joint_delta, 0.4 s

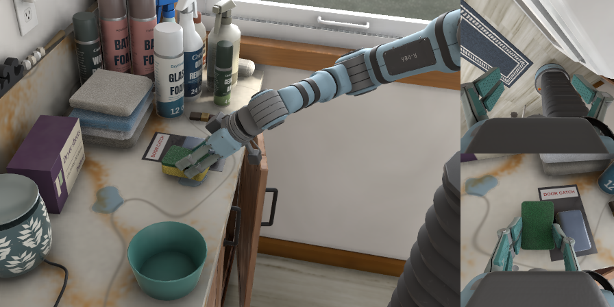R joints -4 52 97 13 -73 64, 377 -569 48, 36 -56 -75, -80 -60 6, 55. L joints 69 0 46 0 -115 0, 552 212 183, 0 0 -100, 0 -100 0, 120. Torso joints 384. Camera 810 152 717, -47 -64 -61, -83 56 6

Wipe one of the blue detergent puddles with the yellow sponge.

R504479470475515497494 L501499498499501500500
